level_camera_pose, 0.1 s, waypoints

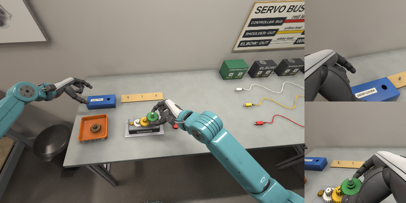R 5 486 309, -71 71 5, 8 1 100, 26, tips 14 20 124, 14 76 125, 6 45 63. L -284 491 429, 66 74 7, 10 0 -100, 51, tips 15 -2 124, 15 -91 125, 6 -43 74. Base. Camera 1335, 0 79 62, 100 0 0
R501621327429571505508501600026t500500500i500500500m500500500 L429623357566574507510500400051t500500500i500500500m500500500 B500500500

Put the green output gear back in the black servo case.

R501623328428570502503501600010t502519496i502481496 L429623357566575507510500401050m500500499
